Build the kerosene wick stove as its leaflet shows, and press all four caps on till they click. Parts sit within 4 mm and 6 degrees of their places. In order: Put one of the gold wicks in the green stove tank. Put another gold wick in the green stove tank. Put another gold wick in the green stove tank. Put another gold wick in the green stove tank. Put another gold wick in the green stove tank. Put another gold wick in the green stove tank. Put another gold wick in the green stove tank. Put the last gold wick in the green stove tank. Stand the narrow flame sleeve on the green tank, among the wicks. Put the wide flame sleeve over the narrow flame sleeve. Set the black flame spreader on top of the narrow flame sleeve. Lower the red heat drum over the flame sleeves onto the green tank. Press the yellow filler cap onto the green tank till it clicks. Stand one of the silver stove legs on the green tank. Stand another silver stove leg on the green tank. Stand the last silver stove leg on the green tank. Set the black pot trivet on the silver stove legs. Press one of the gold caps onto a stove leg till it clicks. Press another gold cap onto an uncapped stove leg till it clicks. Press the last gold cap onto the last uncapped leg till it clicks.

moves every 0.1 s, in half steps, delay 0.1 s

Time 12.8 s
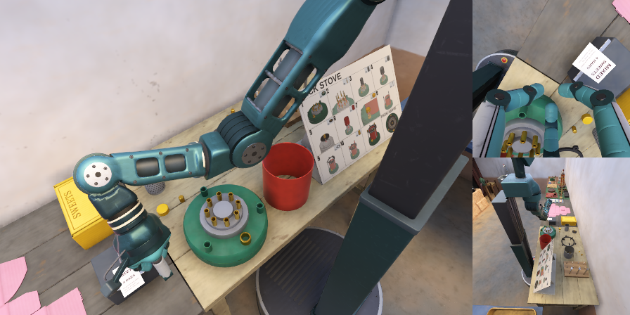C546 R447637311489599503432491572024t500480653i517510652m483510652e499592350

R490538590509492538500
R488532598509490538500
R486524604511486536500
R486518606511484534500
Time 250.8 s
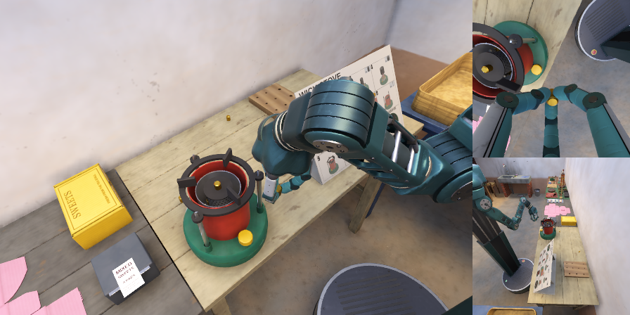C546 R511602328494599508552510415007t500490651i510506652m488507652e576586320

Rt498531478i453480447m548474437 B490502480
Rt498531479i453480448m548474438 B485502474
Rt498531479i453480448m548474438 B481502471
Rt498531478i453480448m548474437 B477502467
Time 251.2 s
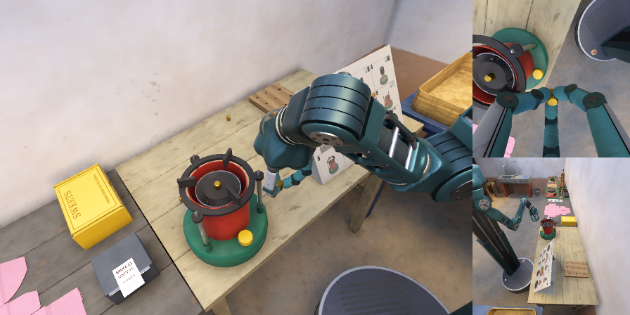C546 R513602331494600508546510412007t500490651i510506652m488507652e578586318

R500500500t498531478i453480448m548474437 B474502462
Rt498531478i453480448m548474437 B471502458
Rt498531478i453480448m548474437 B467502454
Rt498531478i453480448m548474437 B464503448
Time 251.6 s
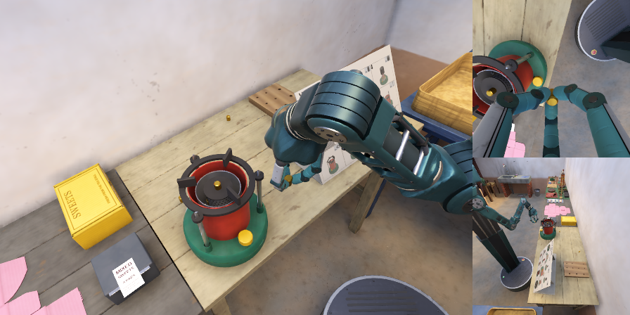C546 R519602334496600509533510406007t500490651i510506652m488507652e580586312

Rt498531478i453480448m548474437 B461503442
Rt498531478i453480448m548474437 B459503439
Rt498531478i453480448m548474437 B457503436
Rt498531478i453480448m548474437 B456503432
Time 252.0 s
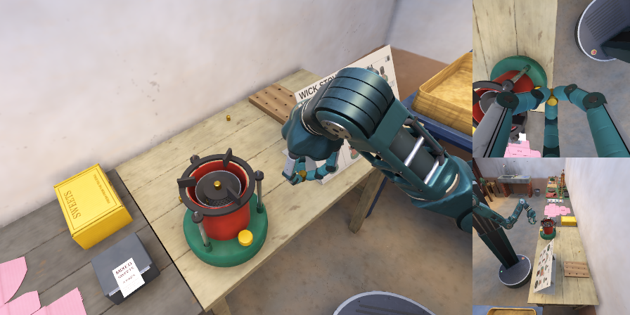C546 R527602336497600509513510401007t500490651i510506652m488507652e583586302

R499500502t498531478i453480448m548474437 B454503428
Rt498531478i453480448m548474437 B452503426
Rt498531478i452481448m548474437 B451503424
Rt498531478i452481448m548474437 B451503422
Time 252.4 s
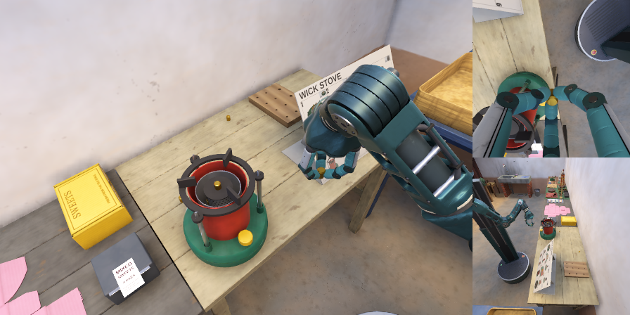C546 R536602337500600510490510401007t500490651i510506652m488507652e582586290

Rt498531478i452481448m548474437 B451503420
Rt498531479i452481449m548474437 B451503419
Rt498530479i452481449m548474437 B451504419
Rt498530479i452481449m548474437 B452503420
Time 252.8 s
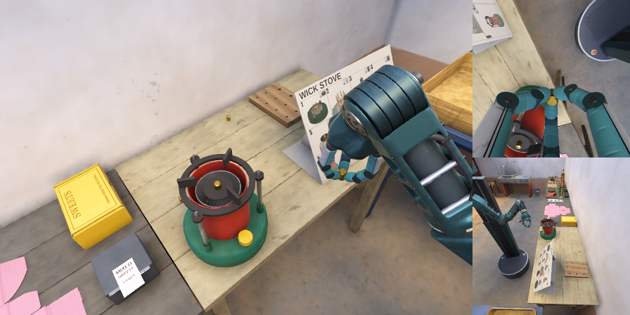C546 R546602335502600510465510407007t500490652i510506652m488507652e579586278

Rt498530479i452481449m548474437 B453503424
Rt498530479i452481449m548474437 B454503425
Rt498530479i452481449m548474437 B456503426
Rt498530479i452481449m548474437 B458503431
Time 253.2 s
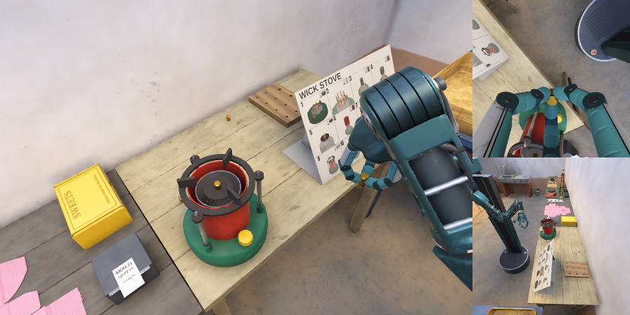C546 R555602331504600509444510418007t500490652i510506652m488507652e573586268

Rt498530479i452481449m548474437 B461503435
Rt498530479i452481449m548474437 B463502440
Rt498530479i452481449m548474437 B466502446
Rt498530479i452481449m548474437 B469502451
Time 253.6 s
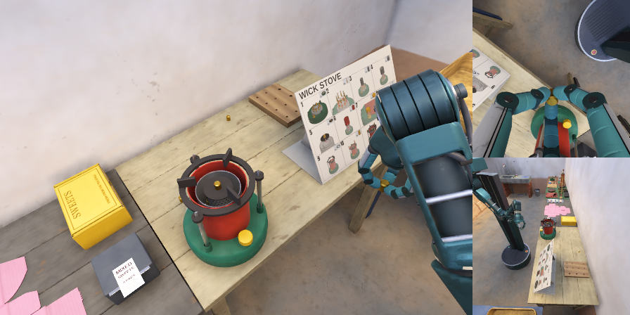C546 R561602327506600508430510429007t500490652i510506652m488507652e569586262

Rt498530480i452481449m548474437 B473501456
Rt497530480i452481449m548474437 B476501463
R501500502t497530480i452481449m548474437 B480501468
Rt497530479i452481449m548474437 B484501474
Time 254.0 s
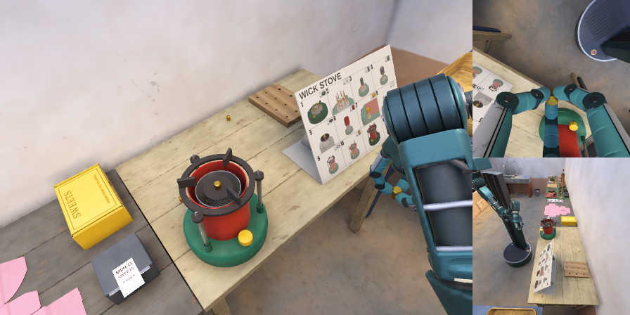C546 R565602322507600507420510441007t500490652i510506652m488507652e562586257

Rt497530479i452481449m548474437 B488501481
Rt497530479i452481449m548474436 B492500486
R500500500t497530479i452481449m548474436 B496500492
Rt497530479i452481449m548474436 B497500501
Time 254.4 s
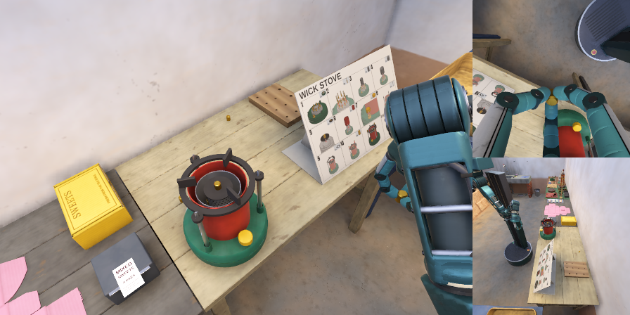C546 R566602320508600507417510445007t500490652i510506652m488507652e560586255

Rt497530479i452482449m548474436 B494500515
Rt497530479i452482449m548474436 B488500533
R494500501t497530479i452482449m548474436 B483500550
Rt497530479i452482449m548474436 B478499564
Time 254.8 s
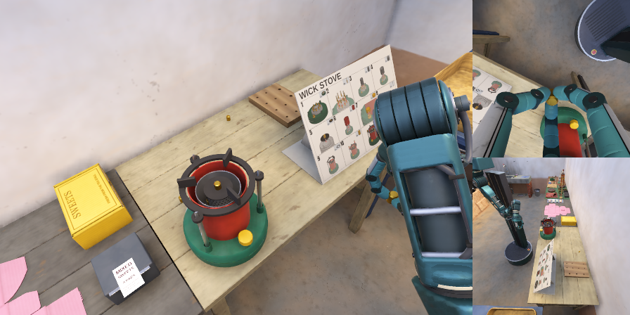C546 R557602320507600507420509440007t500490652i510506652m488507652e552586255

Rt497530479i452482449m548474436 B476499572
R497500497t497530479i452482449m548474436 B475498574
Rt497530479i452482449m548474436 B477498570
Rt497530479i452482449m548474436 B480499561
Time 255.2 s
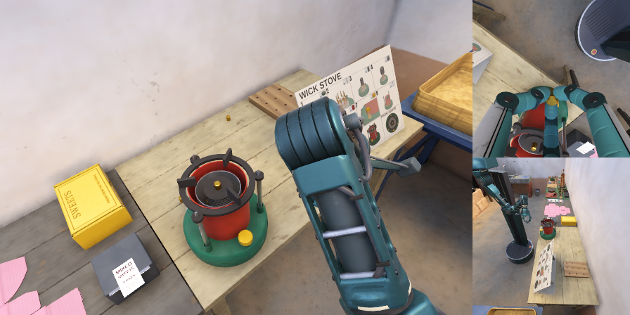C546 R524602316506600508433510426007t500490652i510506652m488507652e534586252

Rt497530479i452482449m548474436 B485499546
Rt497530479i452482449m548474436 B490499530
R504500501t497530479i452482449m548474436
R507500503t497530479i452482449m548475436
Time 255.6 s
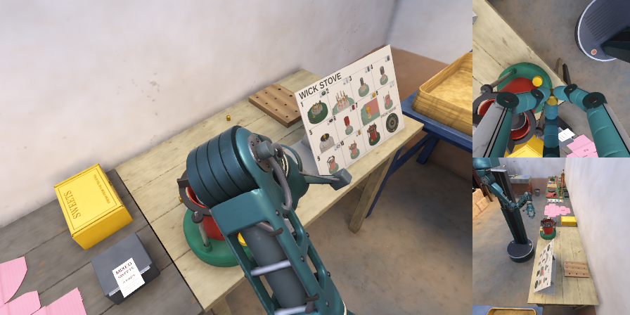C546 R506602311505599509443510419007t500490652i510506652m488507652e526586249

Rt497530479i452482449m548475436
Rt497530480i452482450m548475437
Rt497530480i452482450m548475437
Rt497530480i452482450m548475437
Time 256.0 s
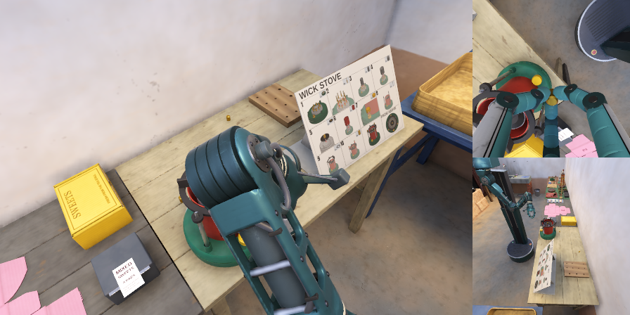C546 R508602312505600509442510419007t500490652i510506652m488507652e526586249

Rt497530480i452482450m548475437
Rt497530479i452482449m548475436
Rt497530479i452482449m548475436
Rt497530480i452482450m548475437
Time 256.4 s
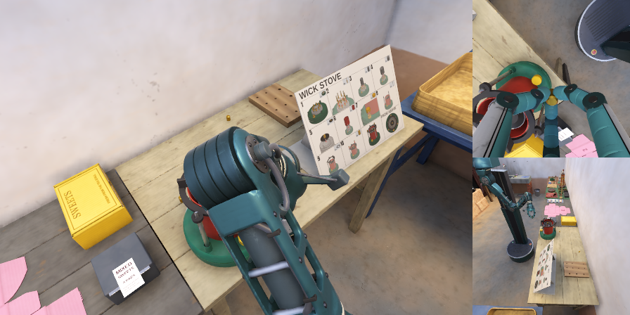C546 R508602311505600509442510419007t500490652i510506652m488507652e526586249

R501500504t497530479i452482450m548475437 B500500500
R497502517496500503500t497530479i452482450m548475437
R496504537495500505500t497530479i452482450m548475437
R495508568493502507500t497530479i452482450m548475437
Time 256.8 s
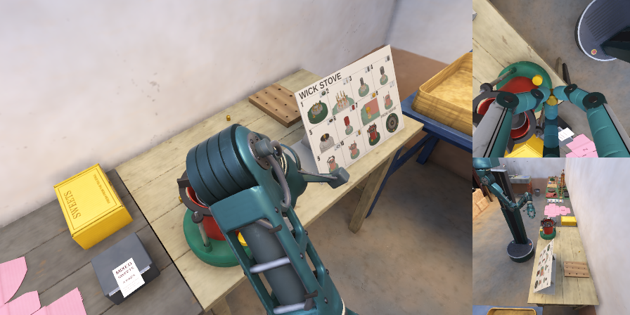C546 R507603314503600507442508419007t500490652i510506652m488507652e526584252

R492512590493502507500t497530479i452482450m548475437
R491514605493502507500t497530479i452482450m548475437
R491514609493502507500t497530479i452482450m548475437
R491514605495502509500t497530479i452482450m548475437
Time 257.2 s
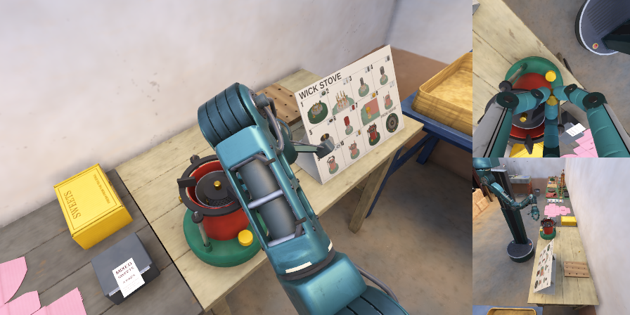C546 R505606334499600501441500419007t500490652i510506652m488507652e523573268

R490512591495502509500t497530479i452482450m548475437
R494508566497500507500t497530479i452482450m548475437
R497504541499500504500t497530479i452482450m548475437
R499502518t497530479i452482450m548475437
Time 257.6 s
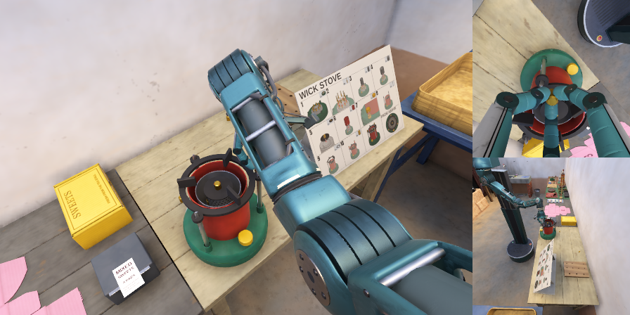C546 R504608351494600496441493420007t500490652i510506652m488507652e523561279

Rt497530479i452482450m548475437
Rt497530479i452482450m548475437
Rt497530479i452482450m548475437
R500502500t497530479i452482450m548475437
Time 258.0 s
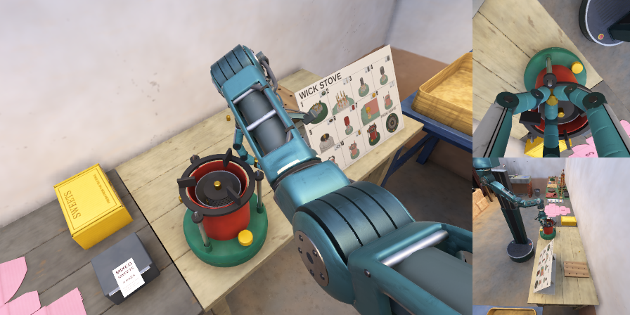C546 R504608352493600497441493420007t500490652i510506652m488507652e523560280

R500512500503500493500t497530479i452482450m548475437
R500522500504500487500t497530479i453482450m548475437
R498528498t497530479i453482450m548475436
R498528500t497530479i453482450m548475436
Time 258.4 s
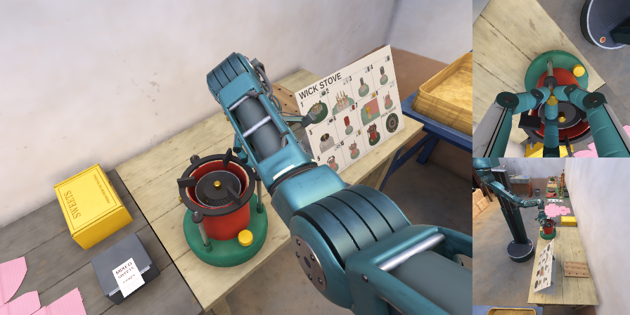C546 R504611352498600498440498420007t500490652i510506652m488507652e521561279

R500530500t497530479i453482450m548475436
R502532500t497530479i453482450m548475437
R500530500t497530479i453482450m548475437
R501532496t497530479i453482451m548475437
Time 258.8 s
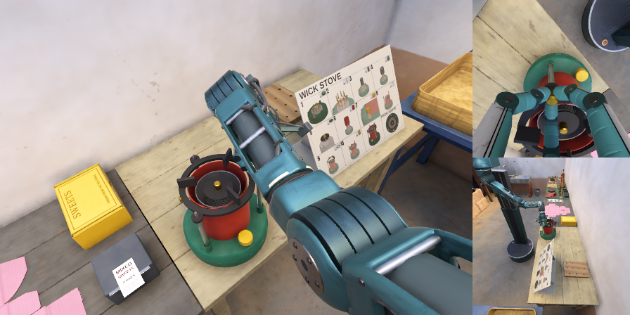C546 R504617353498600499440498420007t500490652i510506652m488507652e521561279

R499530496t497530480i453482452m548475438
R499524496t500538467i456474448m546473448
R500510498
R500496498
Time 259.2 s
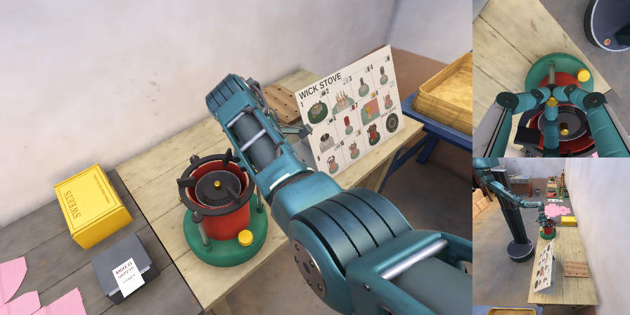C546 R504617352498600500440499420007t500491651i510506651m487507651e521561279

R500492498
R498488498
hold
hold
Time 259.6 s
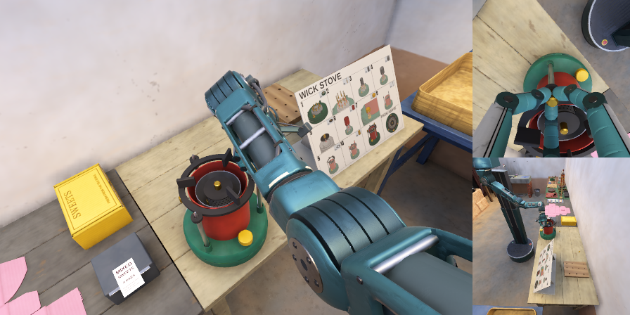C546 R503616352499600498440498420007t500491651i510506651m487507652e521561279

hold
hold
R502502502t500526482i466481470m536479470
R504504499t500507496i490495495m510494495
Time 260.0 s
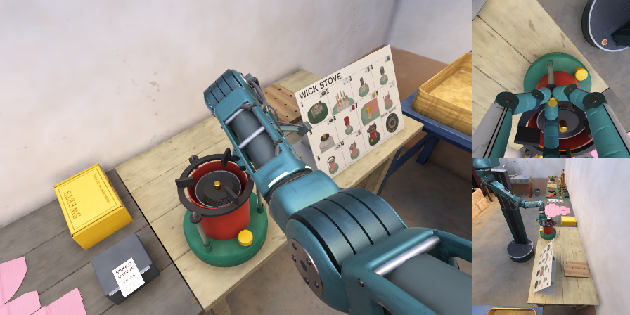C546 R503616352498600498440498420007t500491651i510506651m487507652e521561279

R504502497t500499500i500500501m500500501
Rt500499500i500500499m499500500
Rt500499499i501500499m499501499
R500498500t500499499i501501499m499501499
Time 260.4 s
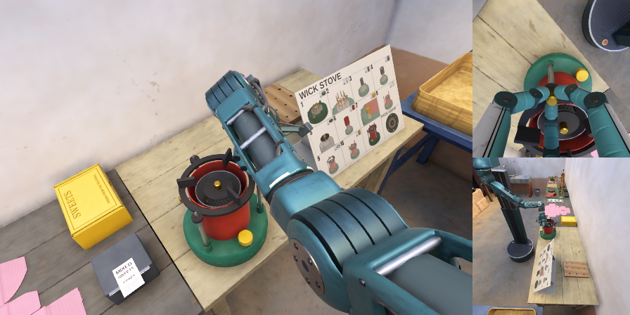C546 R504616352498600499440498420012t500488652i512507653m485509653e521561279

R500484500t500493499i506503499m495503499
R500468498t500486501i511507500m490506500
R502460489i509505500m492505500
R505458479t500493501i506503501m496502500
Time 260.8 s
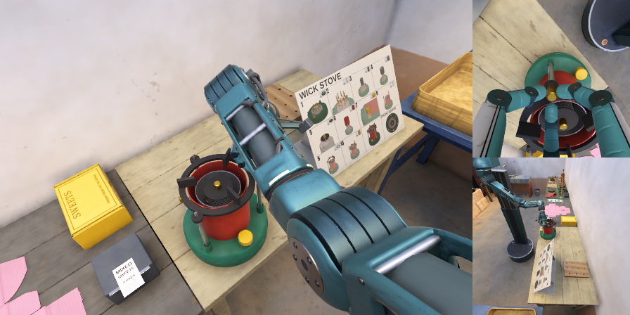C546 R504613352498600499440498420024t500481651i517510652m481511652e521561279

R510456462
R512452447
R510458452
R508470464
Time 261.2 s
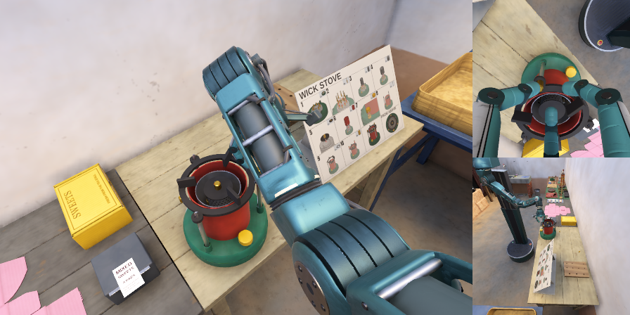C546 R506602343498600499440498420036t500474652i523513652m476514652e523568273

R505486481
R501496494
hold
hold
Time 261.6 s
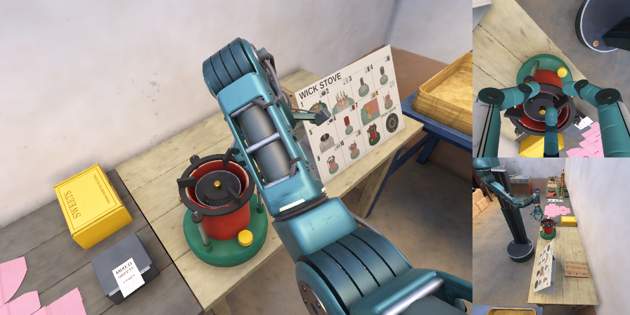C546 R506599340498600499440498420036t500474652i523513652m476514652e523569272

hold
B502500503
B505500508
B509500515
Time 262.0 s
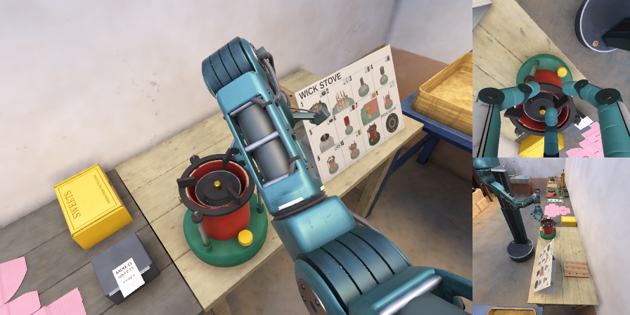C546 R506599340499600499440498420036t500474652i523513652m476514652e523569272

B512500522
B516500528
B519501533
R500500500 B523501539
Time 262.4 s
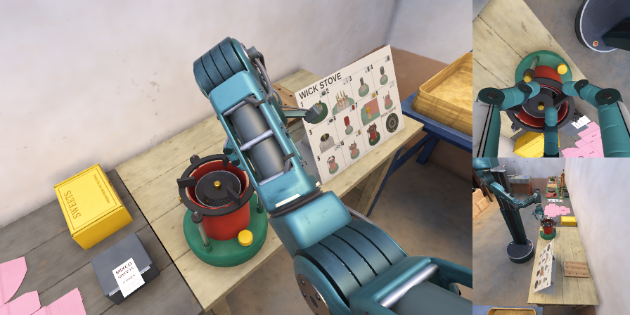C546 R502599341499600498446498416036t500474652i523513652m476514652e523569275

B526501543
B529501548
B532502554
B535502559
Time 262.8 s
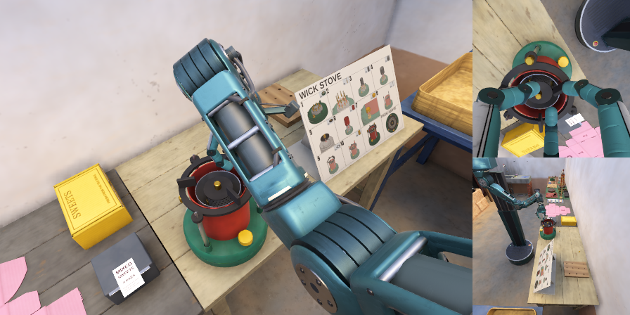C546 R494599342499600498457498410036t500474652i523513652m476514652e523569279

R498500500 B537502562
B539502565
B541503570
B544503574
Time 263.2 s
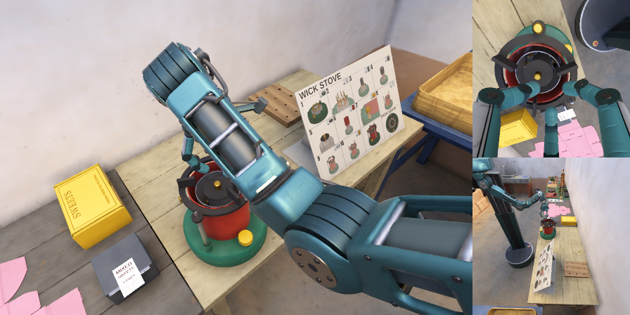C546 R480599342499600498477498403036t500474652i523513652m476514652e521569287

R499502502 B546503576
B547504578
B548504581
B549504582
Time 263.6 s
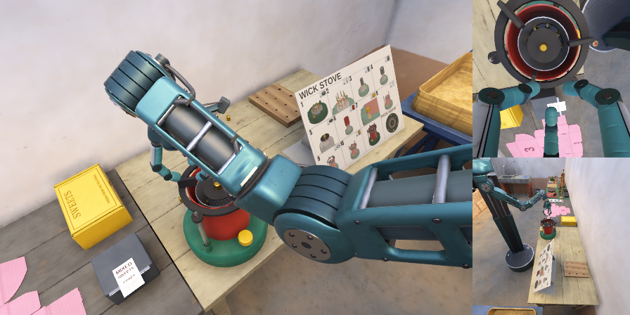C546 R465599338500600498501498400036t500474652i523513652m476514652e517569295

R498500499 B550504583
B550504585
B551504584
B551505585
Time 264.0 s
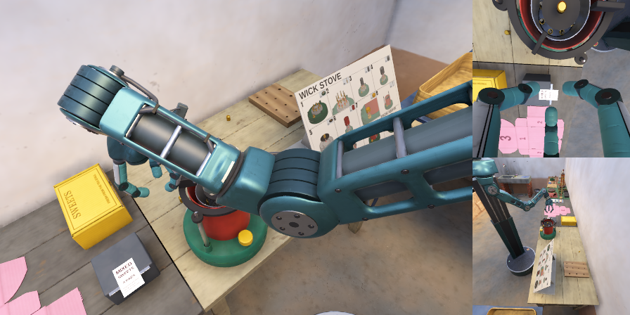C546 R452599331500600498523498403036t500474652i523513652m476514652e513569300

B550505585
B549505582
B549504579
B548504578
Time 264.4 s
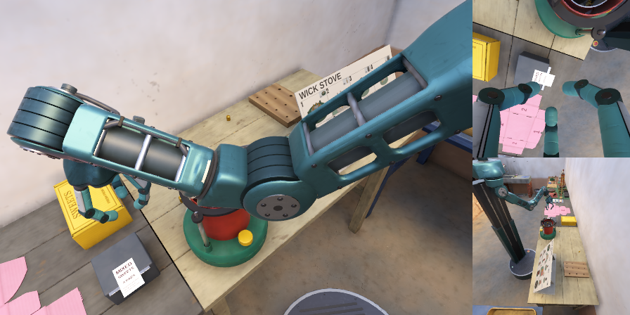C546 R439599320501600498547498412036t500474652i523513652m476514652e506569306

B547504578
B545504576
B543504571
B541504567
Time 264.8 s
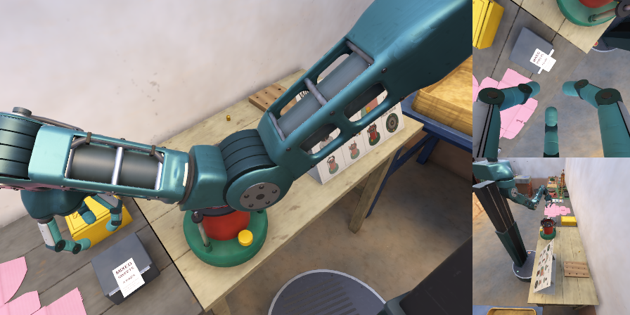C546 R429599306501600498569498427036t500474652i523513652m476514652e497569311

B539503563
B536503559
R500500500 B534503555
B531503550
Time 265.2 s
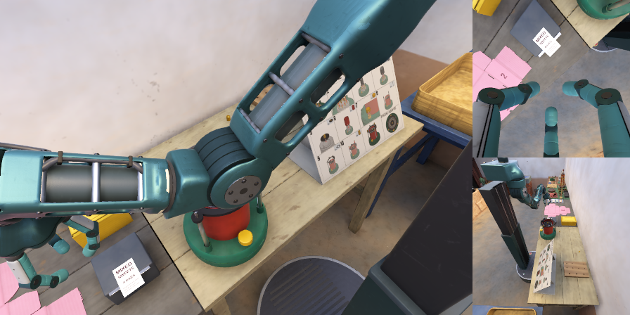C546 R424599295501600499580498441036t500474652i523513652m476514652e492569312

R500500500 B528502543
B525502537
B522502532
B518501527
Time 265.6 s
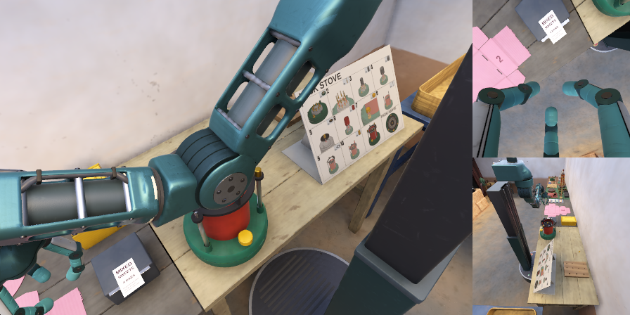C546 R422599285502600499588498453036t500474652i523513652m476514652e486569312

B515501521
R502498500 B512501517
R500498502 B508501512
R500500502 B504501507
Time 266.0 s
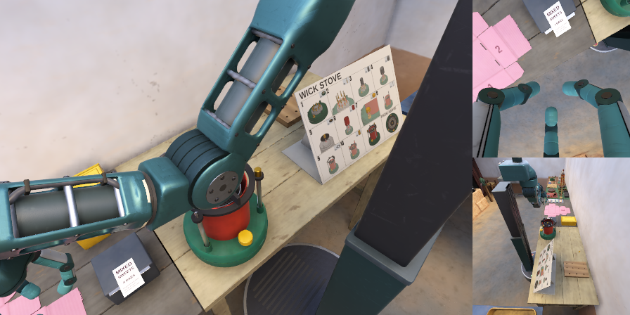C546 R421599281502600499592498461036t500474652i523513652m476514652e483569312

hold
hold
hold
hold
